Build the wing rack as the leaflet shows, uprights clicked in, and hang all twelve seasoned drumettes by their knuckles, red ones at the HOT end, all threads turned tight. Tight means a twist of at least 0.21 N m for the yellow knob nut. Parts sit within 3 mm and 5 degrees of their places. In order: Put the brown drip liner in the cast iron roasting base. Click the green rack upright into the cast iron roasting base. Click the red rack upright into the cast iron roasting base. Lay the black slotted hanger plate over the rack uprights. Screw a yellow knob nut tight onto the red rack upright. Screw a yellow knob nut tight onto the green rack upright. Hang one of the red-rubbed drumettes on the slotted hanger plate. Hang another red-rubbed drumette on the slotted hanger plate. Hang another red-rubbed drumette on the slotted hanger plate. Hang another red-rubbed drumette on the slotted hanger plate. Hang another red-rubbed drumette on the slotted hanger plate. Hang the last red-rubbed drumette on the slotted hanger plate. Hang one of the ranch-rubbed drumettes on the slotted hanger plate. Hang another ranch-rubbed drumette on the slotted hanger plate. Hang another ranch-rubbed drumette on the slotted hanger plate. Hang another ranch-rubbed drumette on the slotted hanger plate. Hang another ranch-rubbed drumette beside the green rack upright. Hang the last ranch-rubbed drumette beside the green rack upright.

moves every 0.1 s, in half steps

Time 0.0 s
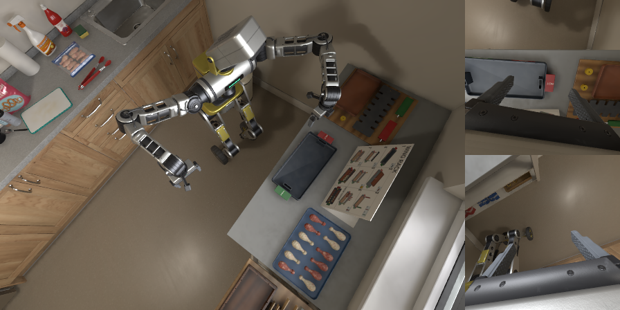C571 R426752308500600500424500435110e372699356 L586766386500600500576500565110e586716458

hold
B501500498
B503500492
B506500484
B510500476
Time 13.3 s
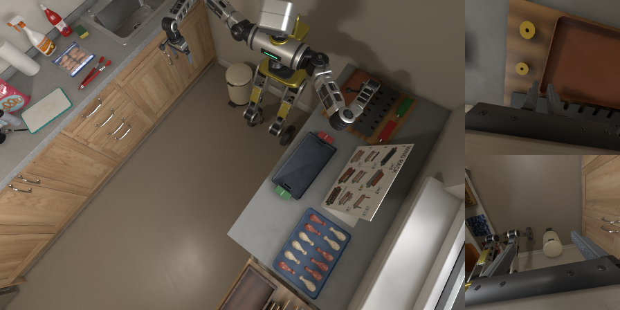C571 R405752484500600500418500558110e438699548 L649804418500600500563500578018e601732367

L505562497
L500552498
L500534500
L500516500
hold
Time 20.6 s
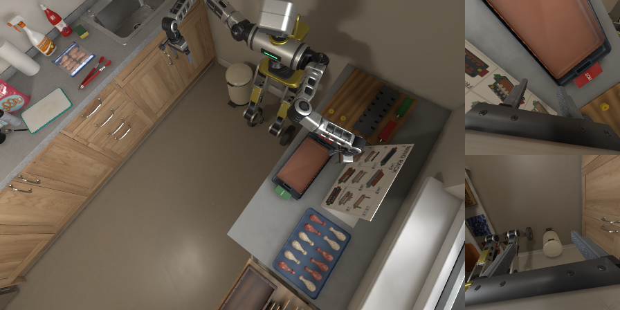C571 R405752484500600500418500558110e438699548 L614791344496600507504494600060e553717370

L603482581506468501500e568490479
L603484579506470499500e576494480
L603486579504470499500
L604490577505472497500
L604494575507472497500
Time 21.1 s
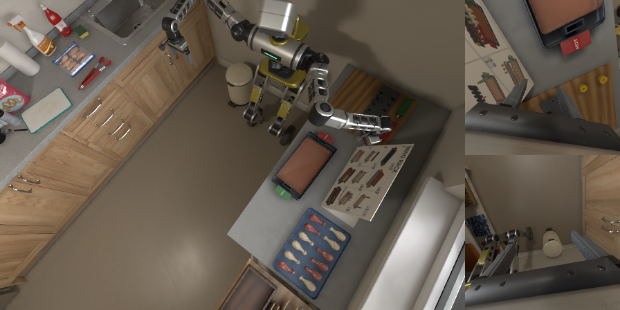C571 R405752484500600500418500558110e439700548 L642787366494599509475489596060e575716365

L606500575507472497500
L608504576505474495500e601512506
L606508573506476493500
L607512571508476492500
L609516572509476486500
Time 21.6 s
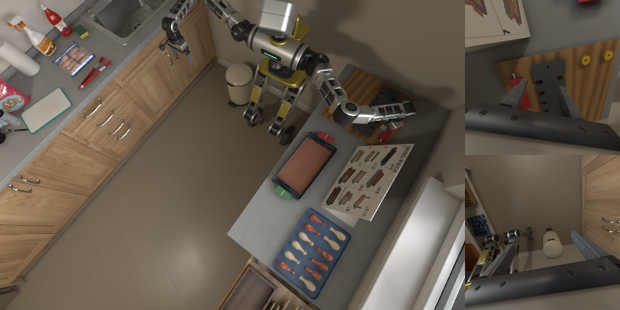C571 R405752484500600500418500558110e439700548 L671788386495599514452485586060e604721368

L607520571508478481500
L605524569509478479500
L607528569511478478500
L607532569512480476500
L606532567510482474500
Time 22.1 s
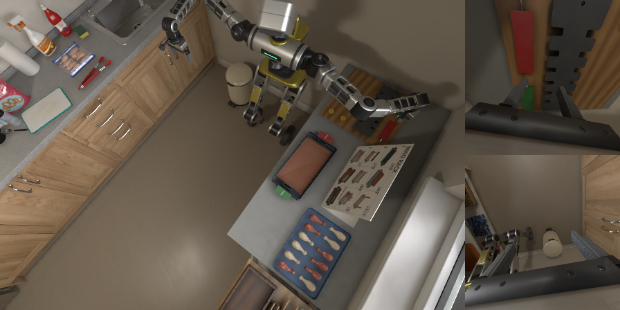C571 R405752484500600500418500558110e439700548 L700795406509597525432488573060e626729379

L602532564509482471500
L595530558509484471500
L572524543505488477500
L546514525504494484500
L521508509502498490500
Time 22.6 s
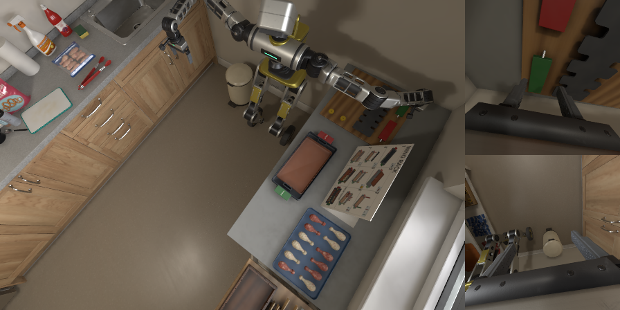C571 R405752484500600500418500558110e439700548 L722802420524591533422498563060e640732393

hold
L500502498
hold
L500502498
L501512494
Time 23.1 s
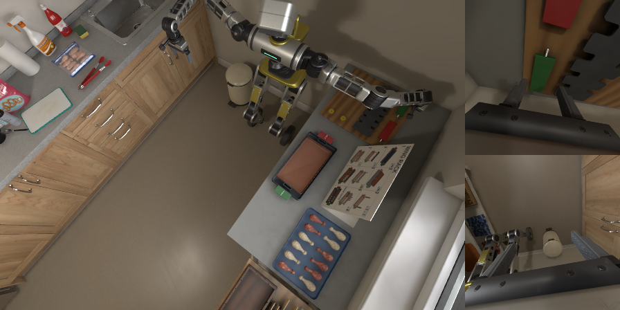C571 R405752484500600500418500558110e439700548 L723803420526590534422500563060e640732393

L504528491498502500500
L503548495
L503560497
L502550498
L500534498
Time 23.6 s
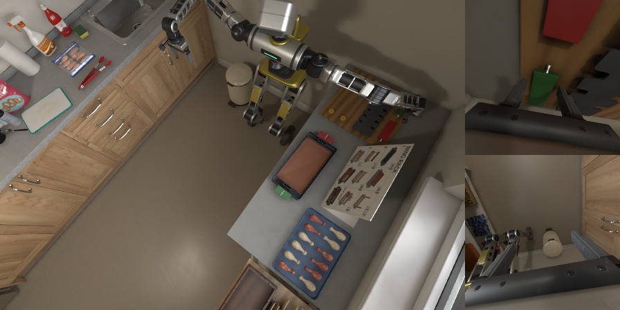C571 R405752484500600500418500558110e439700548 L724814419527591533422500563060e644732399

L500516498
hold
hold
L500500500500500500460
L500500500500500500460
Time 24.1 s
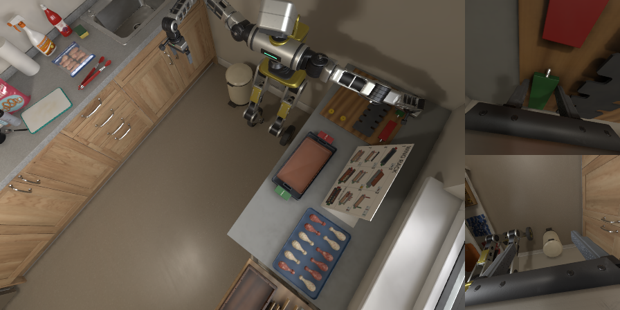C571 R405752484500600500418500558110e439700548 L724816419527591533422500563043e645733400

L500500500500500500460
L500500500500500500490
L500500500500500500490
L500500500500500500490
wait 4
L500486500
L498470500
L493458496500500502500
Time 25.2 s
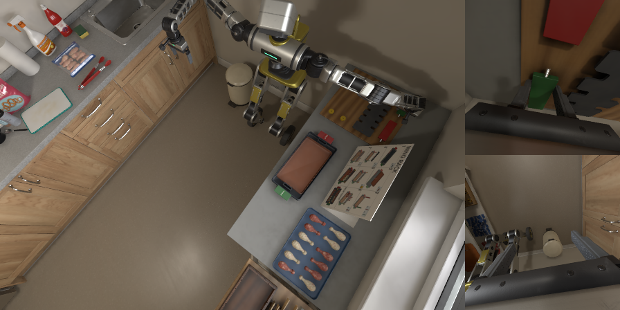C571 R405752484500600500418500558110e439700548 L723813419526591532422500563044e644732398

L480454489497496503500e475492464
Re500494498 L451450471490492510500e460486448
L423448452484486517500
L406448436479484520500
L398452434479482522500
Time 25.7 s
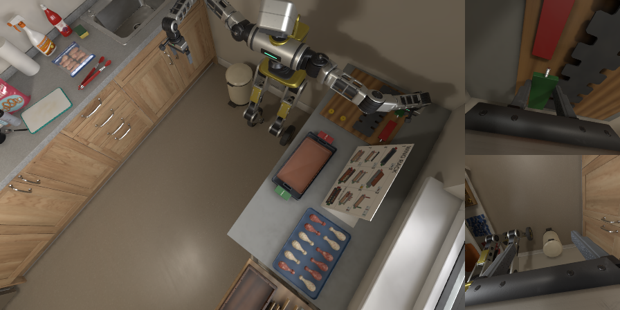C571 R405752484500600500418500558110e439699548 L708800409514596523417498556044e632729384

L394458433478482524500
L394460433481482522500
L392462433481484520500
L390464432483484521500
L390468432483486519500
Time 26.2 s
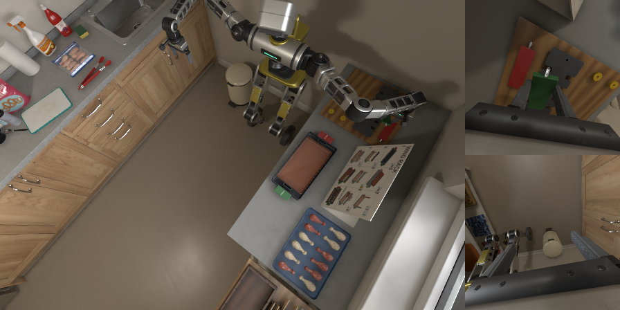C571 R405752484500600500418500558110e439699548 L680789390493600504410492543044e614723372

L390470432486486517500
L388472432486488515500e417464477
L388474434487490513500e411458484
L388476434487490513500
L388476432485492513500
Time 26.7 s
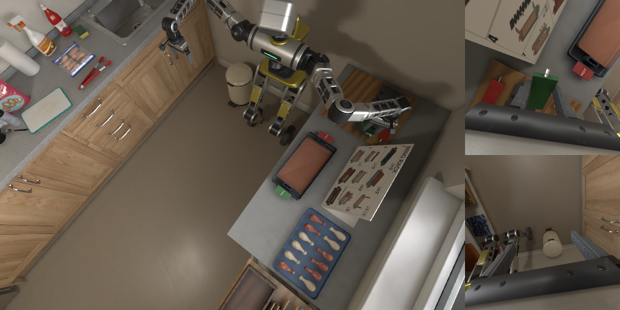C571 R405752484500600500418500558110e439699548 L651781371481598488408486536044e591713366

L388480432485494513500
L388482432485494513500
L388484432483496513500
L388486432479500510500
L388488432479502510500
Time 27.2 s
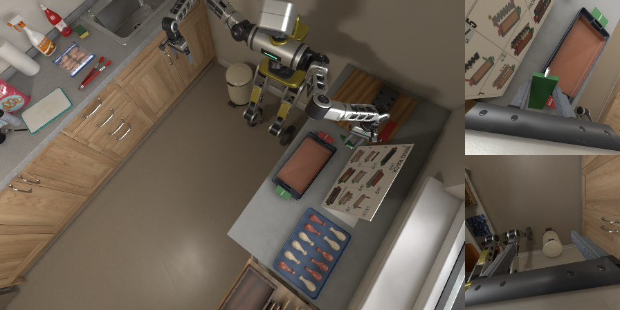C571 R405752484500600500418500558110e439699548 L620777352472592471408483535044e566706369

L388490432479502510500
L390492432475504511500e429478533
L390492432473506510500e441480534
L390494432471510512500
L388496432469512511500
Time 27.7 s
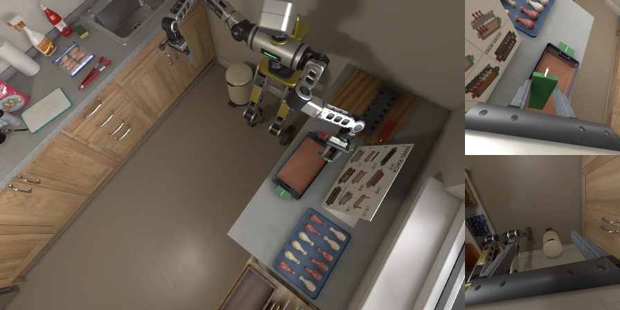C571 R405752484500600500418500558110e439699548 L590775333462579452411483543044e548702378

L389498430465514510500
L389498430462516512500
L390502432460516512500
L392504433460516512500
L403504439463514510500
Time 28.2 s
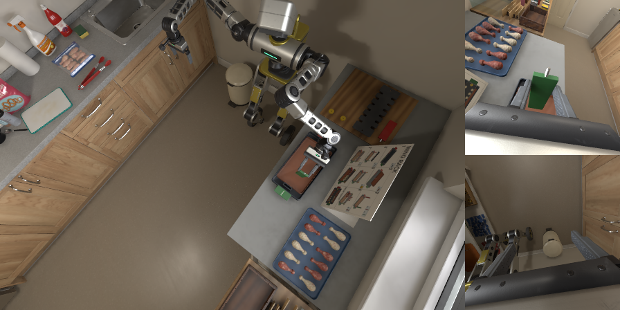C571 R405752484500600500418500558110e439699548 L560775314447555435420493559044e538706383

L421508451470510507500
L453514471481506504500
L482520488
L499514496496500499500
L500504498498500500500
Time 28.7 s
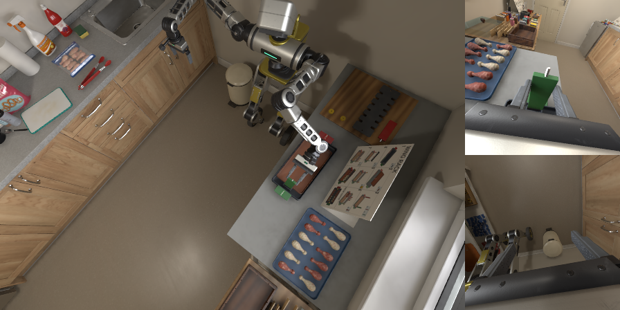C571 R405752484500600500418500558110e439699548 L548779307442542430423500564044e535712382

hold
hold
L502510502498502500500
L503522505
L502530502
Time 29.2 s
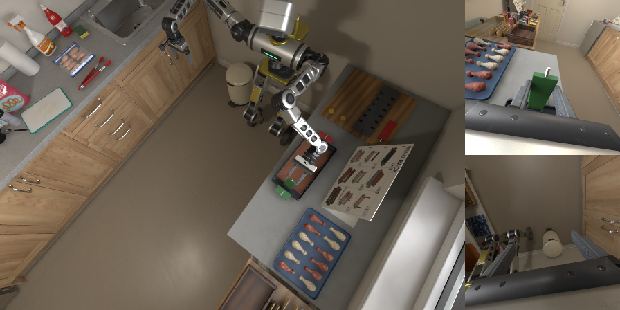C571 R405752484500600500418500558110e439699548 L549781307442542430424500564044e535714382

L500526500
L500516500
hold
hold
L502510500
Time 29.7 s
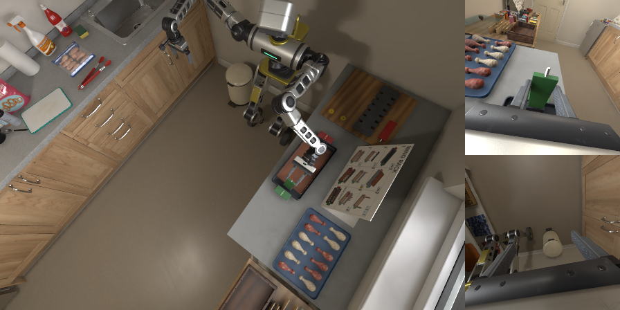C571 R405752484500600500418500558110e439699548 L548785307442542430424500564044e536717381

L500522500
L500530500
L500530500
L502528502e498532498
L502526502e491532504
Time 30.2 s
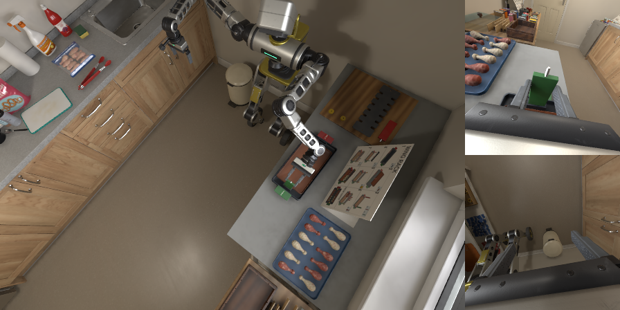C571 R405752484500600500418500558110e439699548 L548791307441540430424501565044e536723379

Le496524501
Re498502500
hold
hold
L502512500
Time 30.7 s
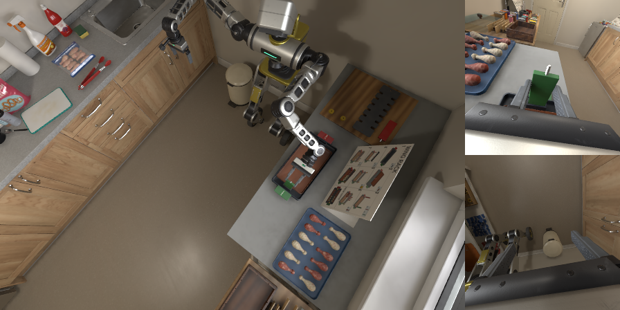C571 R405752484500600500418500558110e438699548 L548791307441539430424500565044e536725380

L502506500
L502500500
L502494500
L502492500
hold
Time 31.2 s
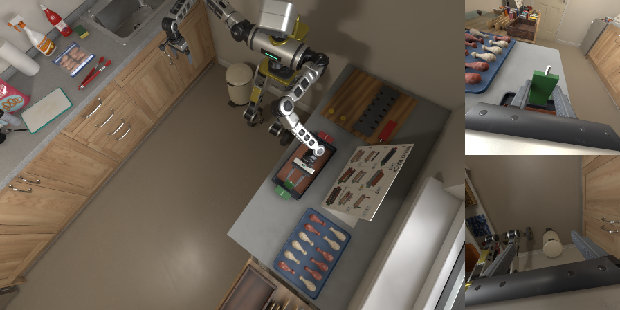C571 R405752484500600500418500558110e439699548 L548792307442542431424500564044e535724380

hold
L502494500498500500519
hold
hold
hold
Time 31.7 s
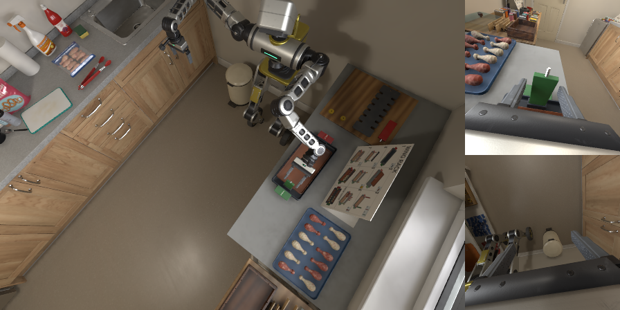C571 R405752484500600500418500558110e439699548 L549790307442542430424501564063e535724380

L505496507
L513484517
L526476529502500498500
L540478540503500495500
L562486551505502487500
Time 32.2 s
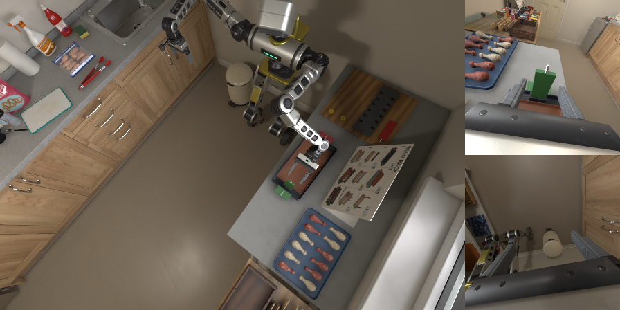C571 R405752484500600500418500558110e439699548 L554786313443544431423502564063e535721381

L586494563509502479500
L603502570514502474500
L609508572515502471500e525512479
L609510572515502471497
L610510574515502471500
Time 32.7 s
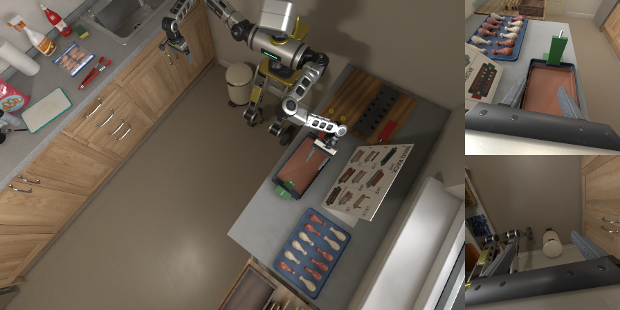C571 R405752484500600500418500558110e439699548 L581787332455564438426512566060e540723377

L610510574517504471500e548526470
L611508572517504471500e557508468
L611508572517502471500e567488468
L608510574517502471500e566498472
L608510574519504471500e569500475
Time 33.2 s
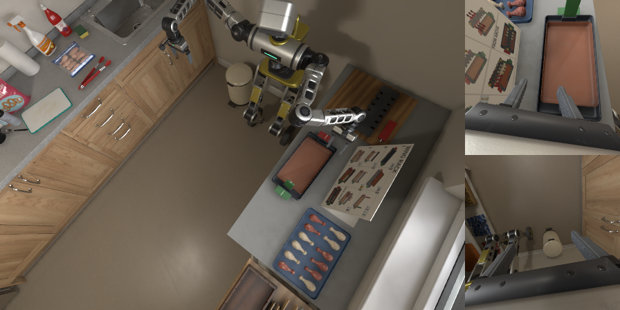C571 R405752484500600500418500558110e439700548 L610789352473582450432521571060e556725369

L611508572519504471500e575508478
L611506570519504471500
L611510570521504472500
L612510566524502475500
L616512559528498478500
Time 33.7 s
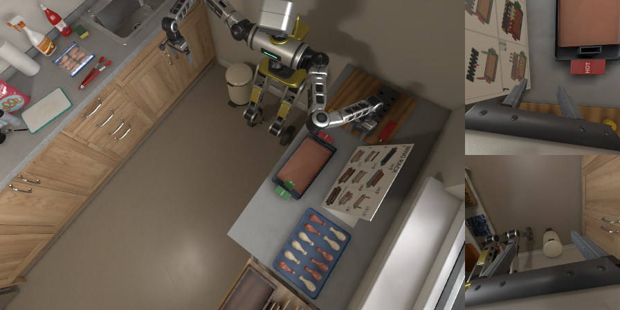C571 R405752484500600500418500558110e438699548 L641791372494595468441523577060e576733364

L620518552533492479500
L621522544537486480500
L621524536540482478500
L624526532542478477500
L621528527540474476500
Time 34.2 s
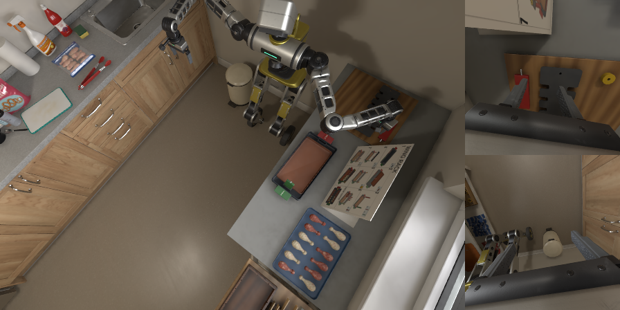C571 R405752484500600500418500558110e438699548 L674797384514599504434507575060e595744367

L618530521538474476500
L599526514533478479500
L568518509522484484500
L538510504512490491500
hold
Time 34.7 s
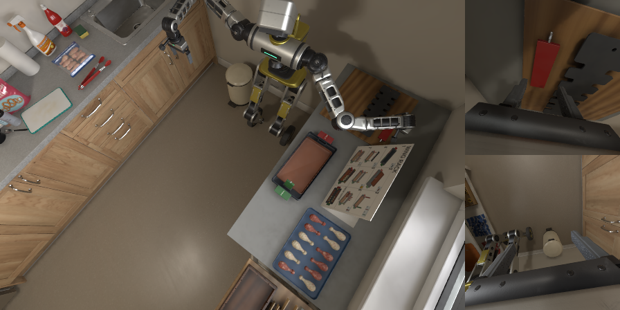C571 R405752484500600500418500558110e438699548 L696802388525591533422499563060e610751374

hold
L498502498
hold
L498508498
L499520494500502498500
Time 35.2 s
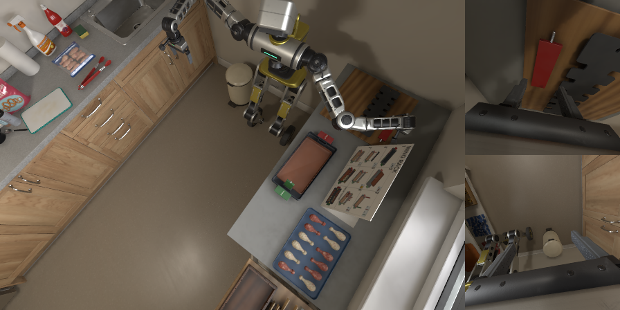C571 R405752484500600500418500558110e438699548 L697802388526591533422500562060e610752374

L500538492
L499558494
L498558498
L500542500
L500524500
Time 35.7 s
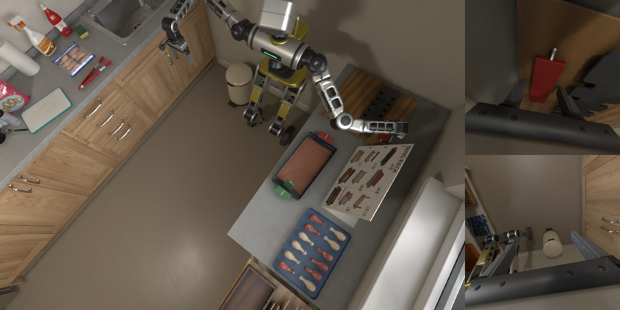C571 R405752484500600500418500558110e438699548 L697815387527590533422500563060e610757376

L500510500498502500500
hold
hold
L500500500500500500460
L500500500500500500460
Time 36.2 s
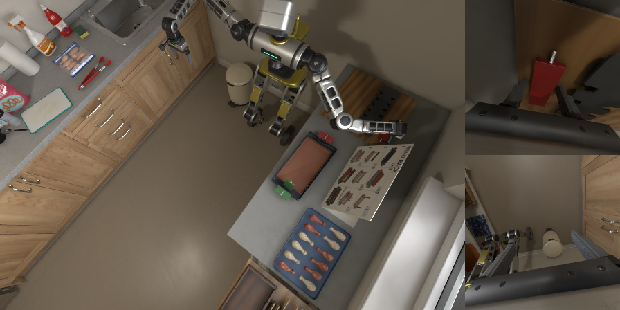C571 R405752484500600500418500558110e438699548 L696816387527591532423501564060e610757376

L500500500500500500460
L500500500500500500490
L500500500500500500490
L500500500500500500490
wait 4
L500482498
L500464500500502500500
L495452511501512504500
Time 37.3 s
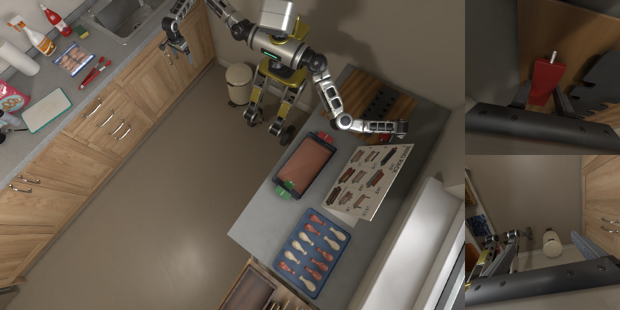C571 R405752484500600500418500558110e438699548 L696813387527591532423500564044e610756376

L489448522504524511500
L480454534508544520500
L471462547509562525500
L463468547511570525500
L456472539515572526500
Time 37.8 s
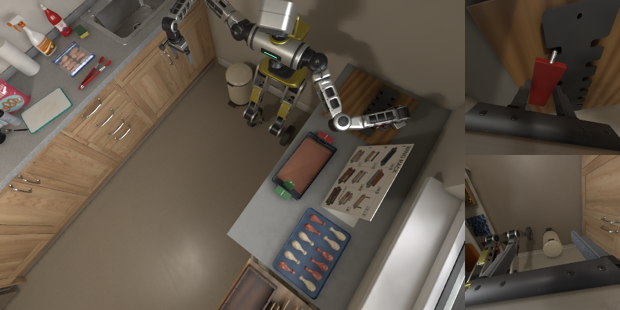C571 R405752484500600500418500558110e438699548 L690801396524594526460486591044e605752372

L447474525521572523500
L438476511525572518500
L430476494529572515500
L424476483536570514500
L417478475540566515500
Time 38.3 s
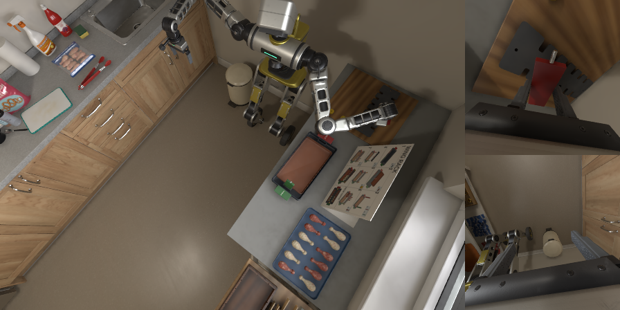C571 R405752484500600500418500558110e438699548 L673795398527591532528461588044e587756370

L414480472542564516500
L412480470544564516500e394518517
L411480468545562516500
L409482467547558519500
L407482467549556519500
